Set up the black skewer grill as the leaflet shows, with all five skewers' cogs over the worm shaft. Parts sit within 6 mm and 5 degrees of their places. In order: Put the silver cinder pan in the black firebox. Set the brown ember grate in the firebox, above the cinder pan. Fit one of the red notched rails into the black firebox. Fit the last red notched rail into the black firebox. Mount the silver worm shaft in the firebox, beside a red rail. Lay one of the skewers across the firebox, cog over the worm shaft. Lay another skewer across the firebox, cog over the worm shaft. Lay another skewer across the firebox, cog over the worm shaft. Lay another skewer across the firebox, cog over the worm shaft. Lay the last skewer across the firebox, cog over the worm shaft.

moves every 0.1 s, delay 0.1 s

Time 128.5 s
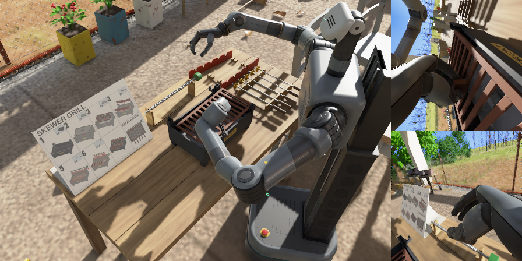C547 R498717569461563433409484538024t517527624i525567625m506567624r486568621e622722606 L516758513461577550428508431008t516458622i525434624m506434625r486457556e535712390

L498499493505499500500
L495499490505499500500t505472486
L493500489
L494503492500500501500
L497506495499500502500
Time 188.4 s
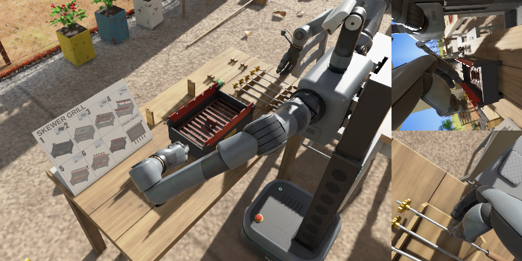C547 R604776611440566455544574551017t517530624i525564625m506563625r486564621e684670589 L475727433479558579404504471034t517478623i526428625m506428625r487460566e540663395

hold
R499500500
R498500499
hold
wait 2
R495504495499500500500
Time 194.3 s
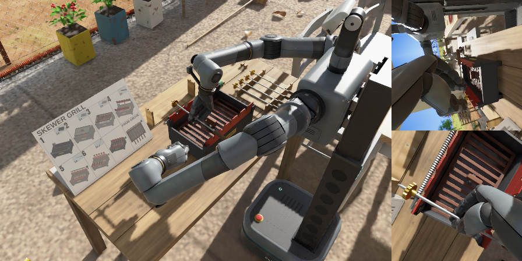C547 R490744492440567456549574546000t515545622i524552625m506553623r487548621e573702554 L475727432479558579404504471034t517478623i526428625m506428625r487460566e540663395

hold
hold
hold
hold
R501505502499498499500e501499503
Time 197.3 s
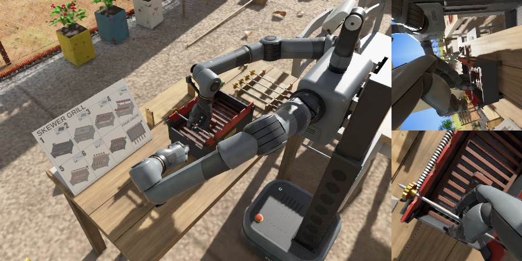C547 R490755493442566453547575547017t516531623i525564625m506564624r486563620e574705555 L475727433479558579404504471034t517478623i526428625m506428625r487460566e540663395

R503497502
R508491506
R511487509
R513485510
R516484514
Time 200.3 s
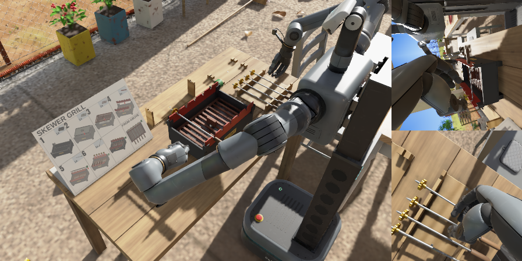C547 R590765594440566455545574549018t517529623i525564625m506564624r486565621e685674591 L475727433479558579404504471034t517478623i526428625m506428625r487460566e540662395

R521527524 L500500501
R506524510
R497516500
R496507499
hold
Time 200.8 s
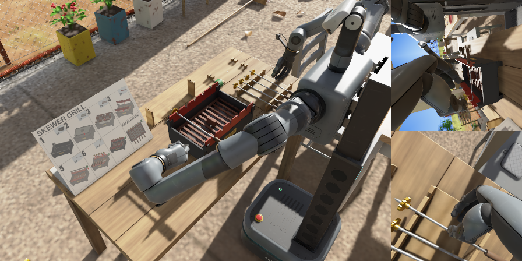C547 R596776601440566455545574550018t517529623i525564625m506564624r486565621e685677592 L475727433479558579404504471034t517478623i526428625m506428625r487460566e540662395

R500499499
hold
R497502498
R491506493500501501500
R487509490
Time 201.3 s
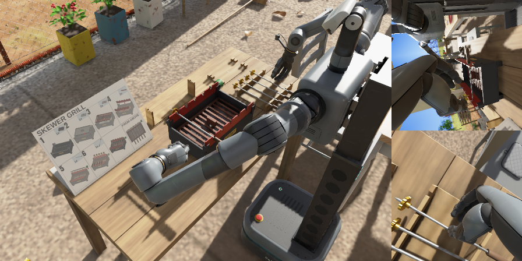C547 R595777601440566455545574550018t517529623i525564625m506564624r486565621e685678592 L476727433479558579404504471034t517478623i526428625m506428625r487460566e540662395

R486510489
R488510491
R490508493
R494505495
R498502498
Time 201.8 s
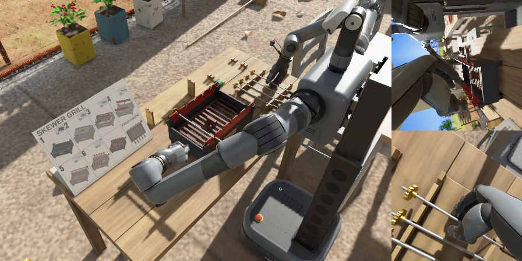C547 R588782596439566455544575550018t517529623i525564625m506564624r486565621e682686596 L475727433479558579404504471034t517478623i526428625m506428625r487460566e540662395

hold
Rm500501501
hold
Rt500504501i499494500m500496501r500496500
Rm500495500
Rt500504500i499494500m500495500r500496500
Rt500506500i499494500m500494500r500496500
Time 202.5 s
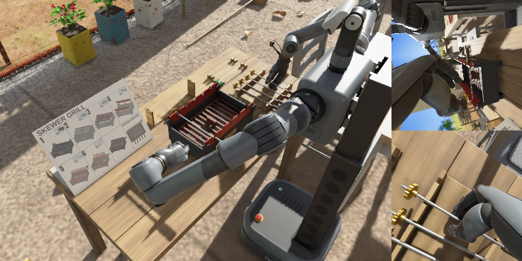C547 R588782595439566456545575550012t517532624i525560625m506560625r486562621e682687597 L475727433479558579404504471034t517478623i526428625m506428625r487460566e540662395

Rt500506500i499494500m500495500r500496500
Ri499494500m500494500r500496500
Rt500506499i500498499r500496500
Rt500503499i500496499m500499500r501493500
R500496500t501508497i499494497m500499498r501491500
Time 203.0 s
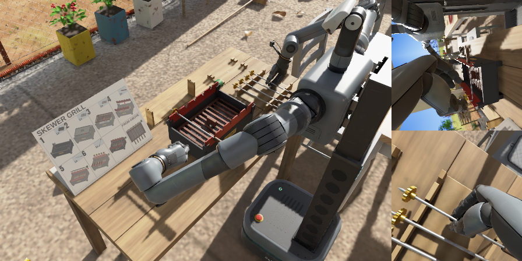C547 R588782595439566456545575549000t517539624i524554626m506552625r487556621e682687597 L475727433479558579404504471034t517478623i526428625m506428625r487460566e540662395

R500490500t502513495i499489496m500497498
R499483499t502517493i499487495m500496498
R498477497i499489495m500497498r500497498
R492472492t502516493i499489495m500496498r500497498
R485468485r500498499
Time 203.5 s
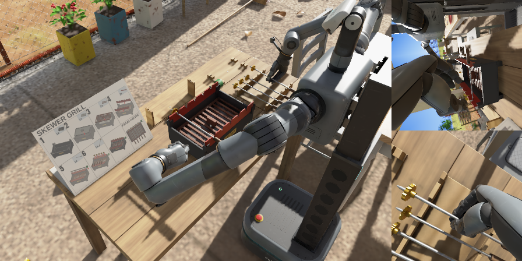C547 R588775595439566456545575550000t517543622i524551625m506551624r487548621e683683595 L475727433479558579404504471034t517478623i526428625m506428625r487460566e540662395

R477466477t503515494r500499500
R472469471
R469472468e479517515 L500500499
R467475467e471521518
R467478466499500499500e463525519
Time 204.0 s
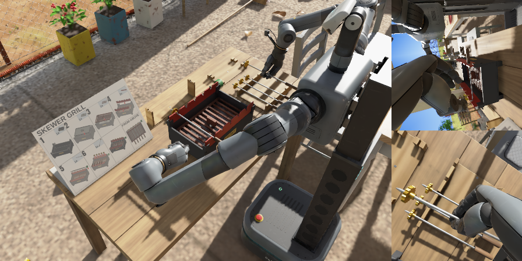C547 R575758582439566456545574550000t516544622i524552624m506551623r487547620e678685599 L476727433479558579404504471034t517478623i526428625m506428625r487460566e540662395

R467480466499501499500e458524518 L500500501
R466481465
R465482465
R465484464
R465485464499500500500i499488495
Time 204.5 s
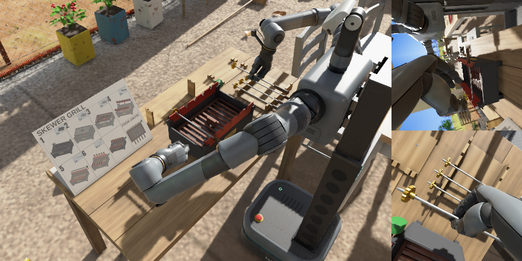C547 R557747563440566456546574549000t516544622i524552624m506551623r487547620e653698608 L476727433479558579404504471034t517478623i526428625m506428625r487460566e540662395

R465486464
R465486463
R465488463500501500500
R465489463
R465490463
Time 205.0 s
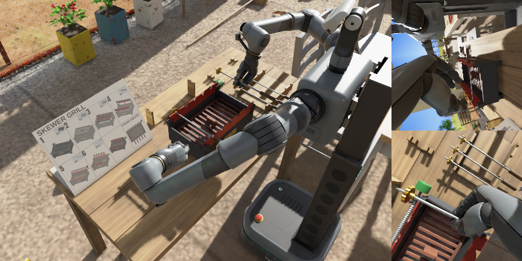C547 R538740542440566456547574548000t516544622i524552625m506551623r487547620e621701604 L475727433479558579404504471034t517478623i526428625m506428625r487460566e540662395

R465491464499500500500
R465493464
R464495463
R464498463
R464500463499501500500
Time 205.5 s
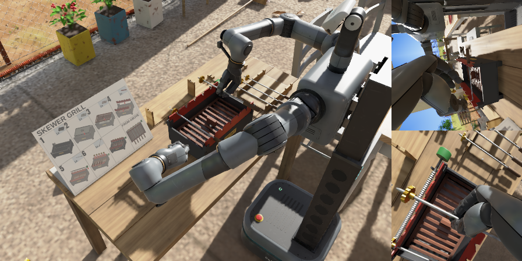C547 R518736522440567456548574547000t516544622i524552625m506551623r487547620e594699590 L475727433479558579404504471034t517478623i526428625m506428625r487460566e540662395

R466506465
R469513468
R476517477
R487518487
R495514496
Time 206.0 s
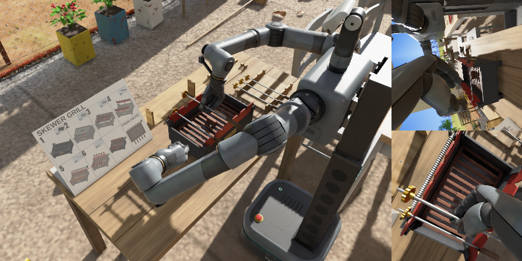C547 R501741503440567456549574547000t516544622i524552625m506551623r487547620e579698570 L475727433479558579404504471034t517478623i526428625m506428625r487460566e540662395

R499506500
R500501501
Rr500500501
hold
R500503500500501500500r500499500
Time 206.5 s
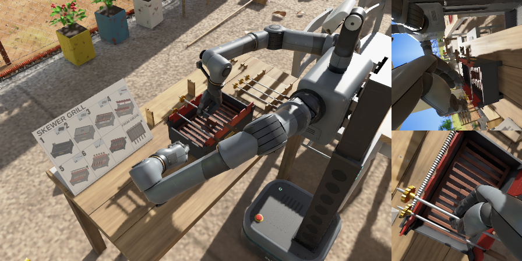C547 R499745502440566455548575546000t516544622i524552625m506551623r487547621e578700569 L475727433479558579404504471034t517478623i526428625m506428625r487460566e540663396

R501509501500502500500r500498499
R501514501 L500500499
R500515501
R500514501
R501511501
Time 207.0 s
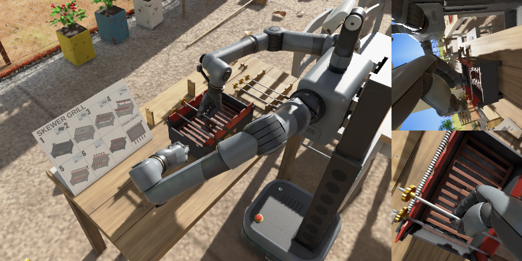C547 R499750502439566457549575545000t516544622i524552625m506551623r487547621e579702569 L475727433479558579404504471034t517478623i526428625m506428625r487460566e540663395

R501509500
R500508500
R500506500
Rr500498499 L500499501
R501500501
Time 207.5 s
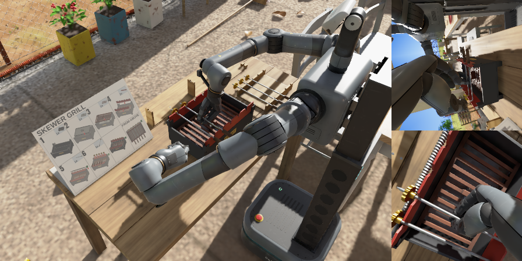C547 R499755502439566456549575545000t516544622i524552625m506551623r487547621e579705569 L475727433479558579404504471034t517478623i526428625m506428625r487460566e540663395

hold
hold
hold
Rt502511496i499491496m500497499r500499500
Rt501504499i500497499m500499500r500499500
Rt500499500i500501500m500501500r500501500
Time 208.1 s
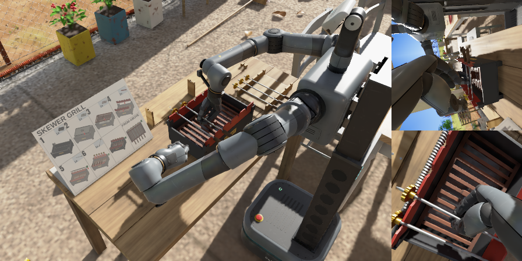C547 R499755503439566457549575545000t516544622i524552625m506551624r488546620e579705569 L475727433479558579404504471034t517478623i526428625m506428625r487460566e540663395

Rt500499500i500501500r500502500
R500500500t500498500i500502500m500502500r500503500
Rt500498500i500502500m500503500r500503500
Rt500493500i501507500m500507500r499508500
Rt500490501i501509500m500510501r499511500
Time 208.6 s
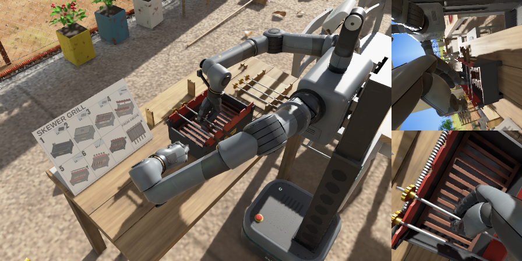C547 R499755503439566457549575545000t516541622i524554625m506553624r487549621e579705569 L475727433479558579404504471034t517478623i526428625m506428625r487460566e540663395

Rt501491501i501508500m500509501
Rt501494501r499509500
Rr499506501
Rt500498500i500501500m500501500
R501499501
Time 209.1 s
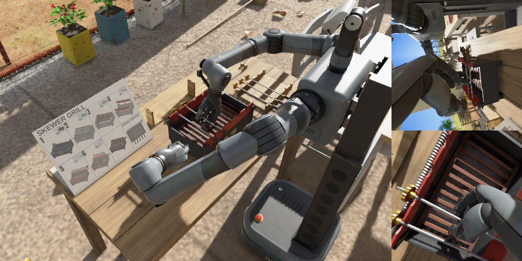C547 R499755503439566457549575545016t517531623i525563625m506563625r486562621e579705569 L475727433479558579404504471034t517478623i526428625m506428625r487460566e540663395

R505494504r500501500
R510489507
R513486508
R515485510
R519483514
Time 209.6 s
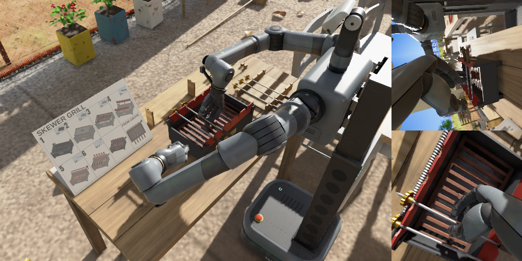C547 R503751505439566457549575545018t517530623i525564625m506564625r486564621e581703573 L475727433479558579404504471034t517478623i526428625m506428625r487460566e540663395

R523482520e517498523
R530486527
R536492533501499500500
R538498537
R538501537
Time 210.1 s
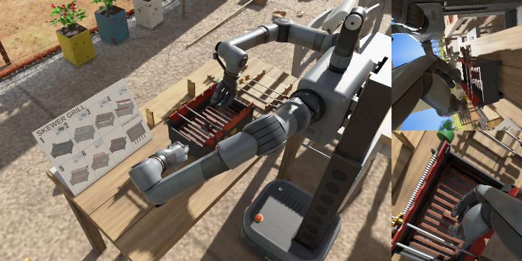C547 R517744518439566457548574546018t517530623i525564625m506564625r486564621e593701588 L475727433479558579404505471034t517478623i526428625m506428625r487460566e540662395

R538505537500499500500
R537507537
R537509537
R537510536500499500500 L501500500
R536511536
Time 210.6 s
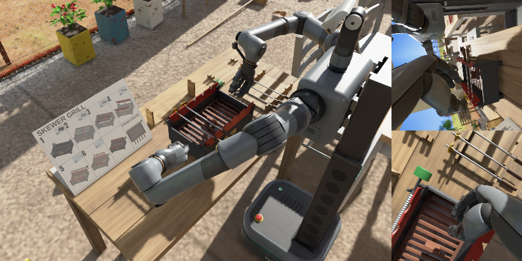C547 R538746539439566456547575547018t517530623i525564625m506564625r486564621e619702604 L475727433479558579404505471034t517478623i526428625m506428625r487460566e540662395

R536512537501499500500
R536514537
R536514537501499500500
R536515537
R535516536500499500500
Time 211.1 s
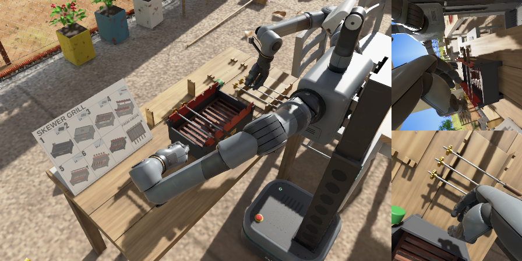C547 R558753559439566456546574548018t517530623i525564625m506564625r486564621e652698608 L476727433479558579404505471034t517478623i526428625m506428625r487460566e540662395

R535517536
R534518536501499500500
R534519536
R533521536
R531522534500499500500
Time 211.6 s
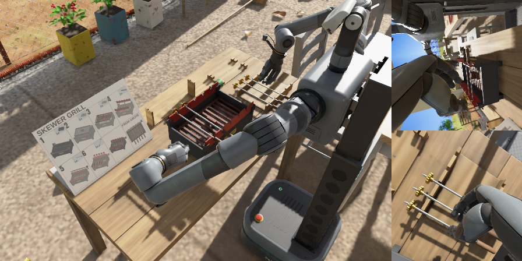C547 R577763579440566456545574550018t517530623i525564625m506564625r486564621e677686599 L476727433479558579404505471034t517478623i526428625m506428625r487460566e540662395

R527524530
R516523520
R506519510
R501511504
R500504500
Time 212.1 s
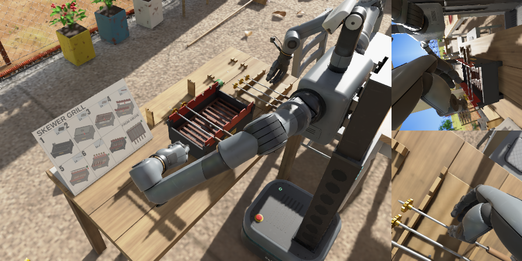C547 R588775592440566455544574550018t517530623i525564625m506564625r486564621e682682595 L476727433479558579404504471034t517478623i526428625m506428625r487460566e540662395

hold
hold
R495504494
R490508489500499500500
R487510488
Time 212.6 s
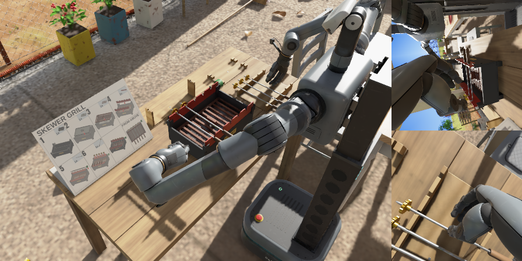C547 R587777591440566455544574550018t517530623i525564625m506564625r486564621e682684596 L476727433479558579404504471034t517478623i526428625m506428625r487460566e540662395

R487511489
R489509491
R492506493
R495503496
hold
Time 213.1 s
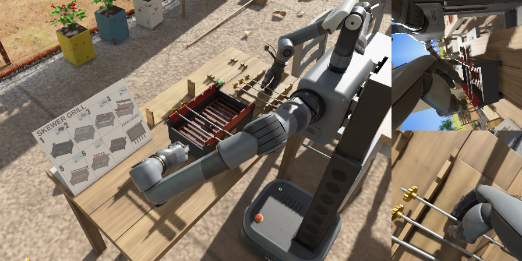C547 R581782586441566454544574550018t517530623i525564625m506564625r486564621e677692600 L476727433479558579404504471034t517478623i526428625m506428625r487460566e540662395

hold
hold
Rt500504500i499495500m500496500r500495500
hold
Rt500504500i499494500m500495500r500494500
Rt500504500i499494500m500495500r501494500
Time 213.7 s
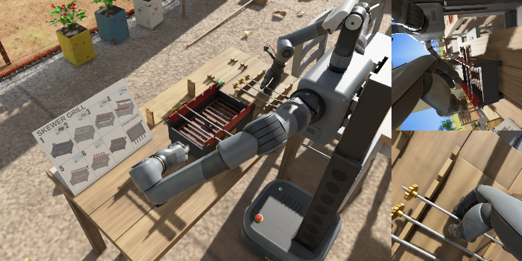C547 R580782586441566454544574551011t517533623i525560625m506560624r486560621e677693600 L476727433479558579404504471034t517478623i526428625m506428625r487460566e540662395

Rt500504500i499494500m500495500r501494500
Rt500504500i499494499m500495500r501494500
Rt500504500i500495499m500495500
Rt500504500i500499499
R500496500t500504500
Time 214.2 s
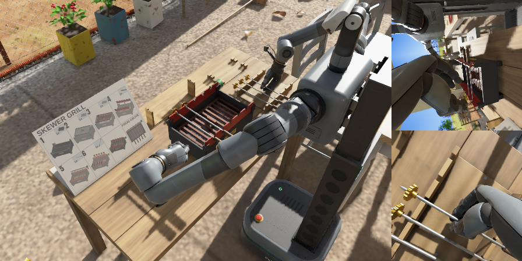C547 R580782586441566454544574550000t517538623i524553625m506553625r487552621e677693600 L476727433479558579404504471034t517478623i526428625m506428625r487460566e540662395

R500490500t500500499i500499500r500498500
R500483499t500504498i500495499m500499499r500495500
R500478499t501511496i499491497m500496498r500498499
R496471496t502518493i499488495m500495497r500495498
R490462491m500495498r500496498
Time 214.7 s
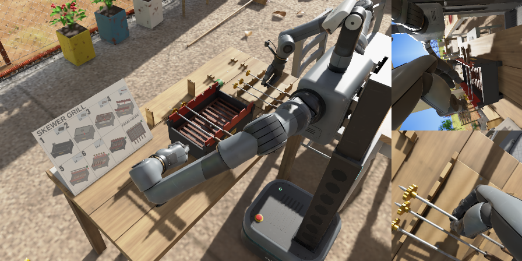C547 R580774585440566455544574551000t517542622i524552624m506550624r487550621e678689599 L476727433479558579404504471034t517478623i526428625m506428625r487460566e540662395

R483459484r500498499
R477461478500501499500r500498499e483501508
R473466473
R469471470
R467475467499500500500
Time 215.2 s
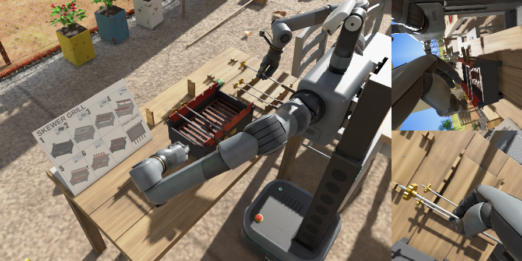C547 R569754574441567455545574550000t516543622i524552624m506550624r487547620e672688602 L475727433479558579404504471034t517478623i526428625m506428625r487460566e540663396

R466479466499501500500
R466482466
R465484465499501500500
R465486465
R464488465500501500500
